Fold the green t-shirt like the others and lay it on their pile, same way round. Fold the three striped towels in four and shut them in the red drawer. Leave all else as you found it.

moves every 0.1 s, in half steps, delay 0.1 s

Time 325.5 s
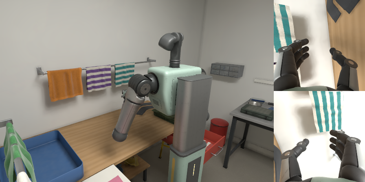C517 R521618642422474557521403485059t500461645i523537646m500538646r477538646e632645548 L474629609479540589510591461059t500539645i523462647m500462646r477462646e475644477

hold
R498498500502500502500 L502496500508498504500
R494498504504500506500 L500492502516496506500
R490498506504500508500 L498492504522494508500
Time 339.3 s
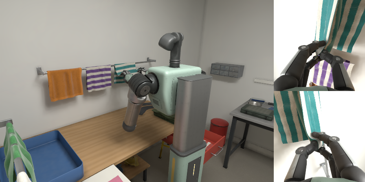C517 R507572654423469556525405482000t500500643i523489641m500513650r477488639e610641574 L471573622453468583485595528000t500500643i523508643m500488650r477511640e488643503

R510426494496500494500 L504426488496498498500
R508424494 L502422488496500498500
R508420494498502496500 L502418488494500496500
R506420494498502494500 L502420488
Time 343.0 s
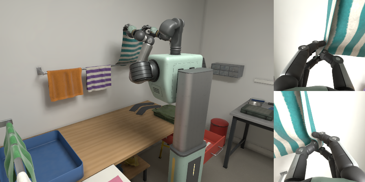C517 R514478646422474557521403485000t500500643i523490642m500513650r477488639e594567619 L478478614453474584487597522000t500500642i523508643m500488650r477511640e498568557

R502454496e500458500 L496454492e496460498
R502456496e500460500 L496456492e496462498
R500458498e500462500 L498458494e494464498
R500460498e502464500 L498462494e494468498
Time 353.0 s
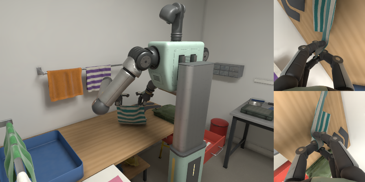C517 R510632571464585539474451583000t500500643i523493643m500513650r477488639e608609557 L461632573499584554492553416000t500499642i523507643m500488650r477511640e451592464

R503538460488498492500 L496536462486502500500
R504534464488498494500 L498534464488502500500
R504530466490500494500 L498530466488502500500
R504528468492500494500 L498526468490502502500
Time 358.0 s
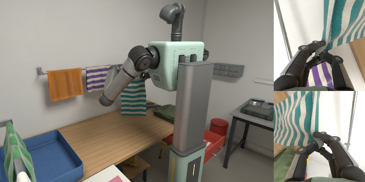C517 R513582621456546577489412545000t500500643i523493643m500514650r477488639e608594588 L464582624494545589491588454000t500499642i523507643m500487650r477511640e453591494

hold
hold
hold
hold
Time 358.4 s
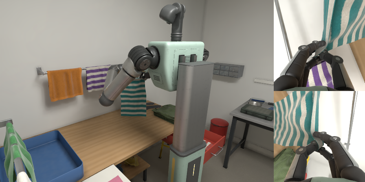C517 R513582621456546577489412545000t500500643i523493643m500514650r477488639e608594588 L464582623494545589491588454000t500499642i523507643m500487650r477511640e453591494

hold
hold
hold
hold
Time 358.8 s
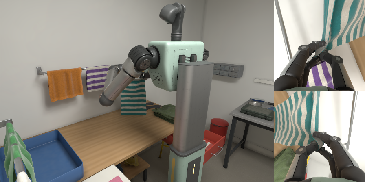C517 R513582621456546577489412545000t500500643i523493643m500514650r477488639e608594588 L464582623494545589491588454000t500499642i523507643m500487650r477511640e453591494

hold
hold
hold
hold
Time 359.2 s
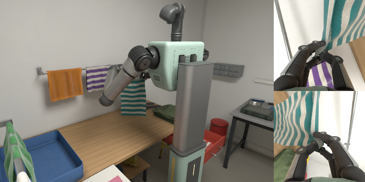C517 R513582621456546577489412545000t500500643i523493643m500514650r477488639e608594588 L464582623494545589491588454000t500499642i523507643m500487650r477511640e453591494

hold
hold
hold
hold
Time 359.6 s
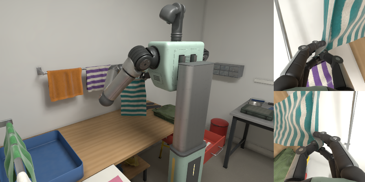C517 R513582621456546577489412545000t500500643i523493643m500514650r477488639e608594588 L464582623494545589491588454000t500499642i523507643m500487650r477511640e453591494

hold
hold
hold
hold
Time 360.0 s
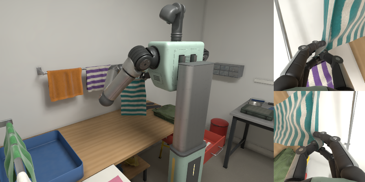C517 R513582621456546577489412545000t500500643i523493643m500514650r477488639e608594588 L464582623494545589491588454000t500499642i523507643m500487650r477511640e453591494

hold
hold
hold
hold
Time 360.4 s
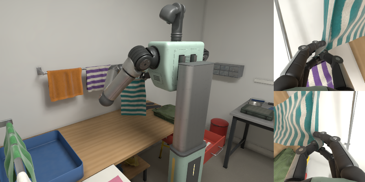C517 R513582621456546577489412545000t500500643i523493643m500514650r477488639e608594588 L464582623494545589491588454000t500499642i523507643m500487650r477511640e453591494

hold
hold
hold
hold
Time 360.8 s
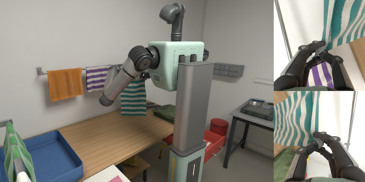C517 R513582621456546577489412545000t500500643i523493643m500514650r477488639e608594588 L464582623494545589491588454000t500499642i523507643m500487650r477511640e453591494

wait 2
R504500498 L498500498
R504512496500500498500 L498512496
R504524494498500498500 L498526496498500500500
R504530492496500498500 L498532492496500500500
R504532490 L498530488496500500500
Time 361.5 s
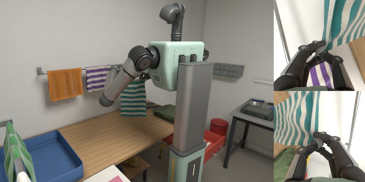C517 R513585621457546577488412546000t500500643i523493643m500514650r477488639e609593590 L464585623494546589491588454000t500499642i523507643m500487650r477511640e454592493

R502526482496500498500 L496526482496500500500
R502518474494498496500 L496520474494500500500
R501514458492498496500 L495514460492498500500
R503510446490498498500 L497510448492498500500
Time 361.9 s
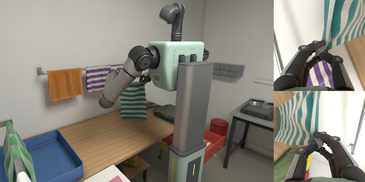C517 R512591617457550575487414549000t500500643i523493643m500514650r477488639e610594589 L464591620495550587491586450000t500499642i523507643m500487650r477511640e454593489

R503510442490498498500 L497510442492500500500
R501512444492498498500 L495512442490500500500
R501514446492498498500 L495514446490500500500
R501516448490498498500 L495516450490500500500
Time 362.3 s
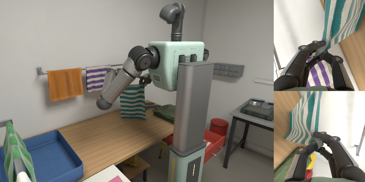C517 R512594606457555571485418555000t500500643i523493643m500514650r477488639e607601579 L463594608495555583492583445000t500499642i523507643m500488650r477511640e451592482

R501518452490498498500 L497518452490500500500
R501518454490498498500 L497518454490500500500
R503520458490498498500e498514468 L497520458492500498500
R504522462492498498500e500512474 L498522462492500498500
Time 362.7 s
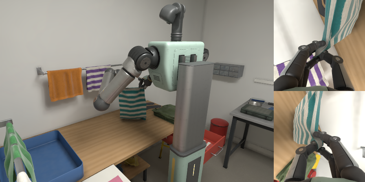C517 R511598596456561566484422561000t500500643i523493643m500514650r477488639e606605571 L462598598495560580492579439000t500499642i523507643m500488650r477511640e449591476

R504524468492498498500 L498522468492500500500
R502522472492498500500 L498522474492500498500
R504520476492498500500 L498522478492500498500
R504518482494500498500 L500518480
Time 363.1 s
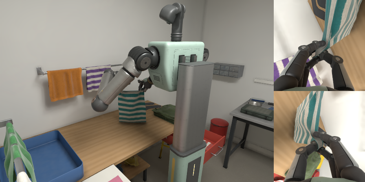C517 R511603588456565562483426565000t500500643i523493643m500514650r477488639e606606567 L462603591496565576493576435000t500499642i523507643m500488650r477511640e448590471

R504512488 L500510488
hold
hold
R504498500
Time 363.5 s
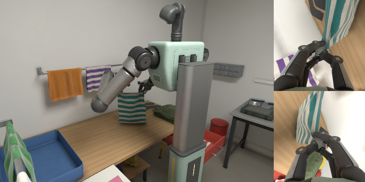C517 R511606586457567560482428567000t500501643i523493643m500514650r477488639e606607566 L462606589497566575493575434000t500499642i523507643m500488650r477511640e448590468

hold
hold
L500496498
hold
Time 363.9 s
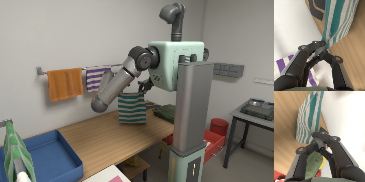C517 R511606586457567560482428567000t500501643i523493643m500514650r477488639e606607566 L462606589497566575493574434000t500499642i523507643m500488650r477511640e448590468

hold
hold
hold
R504510488496498500500 L498510490494500500500
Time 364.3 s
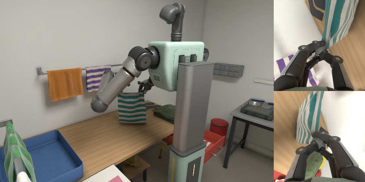C517 R511606586457567560482428567000t500501643i523493643m500514650r477488639e606607566 L462606589497566575493574434000t500499642i523507643m500488650r477511640e448590468

R504524478492498498500 L498522480490500500500
R504534472488498496500 L498532472490500500500
R504538466486498494500 L498538466488500500500
R502544462486498492500 L498542462486502500500
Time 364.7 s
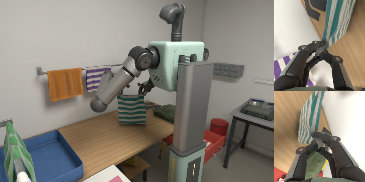C517 R510611582457571556481432571000t500501642i523493643m500514650r477488639e607607564 L462611585497570571493571430000t500499642i523507643m500488650r477511640e447589466

R501548458484498492500 L497548458482502498500
R503554456482496492500e506508468 L497552456482502498500
R503556456482496492500e504508470 L497554456482502500500
R503556454484498492500e500508470 L499556456482502500500
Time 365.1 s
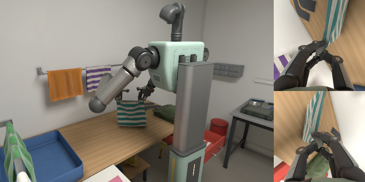C517 R510621574460579546477442578000t500501642i523493643m500514650r477488639e608609558 L461621576499578562493562422000t500499642i523507643m500488650r477511640e447588462

R503556454484500490500e496508468 L497556456482502500500
R501554456484500488500t500521485 L497556456482502502500
R501552458484500488500 L497554458484502502500
R503550460486500490500 L498548462486502500500
